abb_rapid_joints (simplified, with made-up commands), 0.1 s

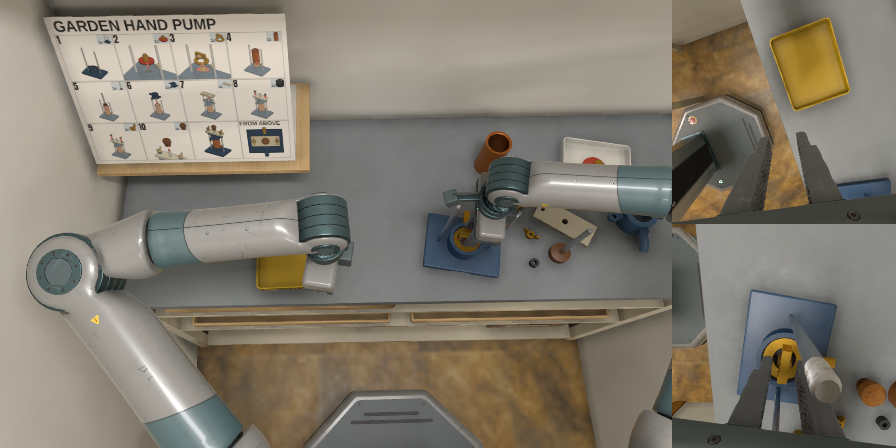R joints 104 31 -112 110 -83 72 -5, 562 -131 889, 0 0 -100, 99 -16 0, 28. L joints 103 44 -88 130 105 -93 -14, 451 179 1009, 0 0 -100, 98 -18 0, 31. Torso joints 653. Base. Camera 208 165 1916, 35 -1 -94, -2 -100 0
T_ROB_R: MoveAbsJ [104.1,30.9,-112.3,109.6,-83.5,72.1,-5.3], v10, fine, tool0;
T_ROB_R: g_MoveTo 28.4;
T_ROB_L: MoveAbsJ [103.2,43.7,-87.6,129.6,104.5,-92.8,-14.0], v10, fine, tool0;
T_ROB_L: g_MoveTo 31.2;
Set_torso [653.2];
Set_base [0.0,0.0,0.0];

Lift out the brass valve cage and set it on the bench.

T_ROB_R: MoveAbsJ [103.7,30.8,-112.5,109.6,-84.1,71.8,-5.1], v40, fine, tool0;
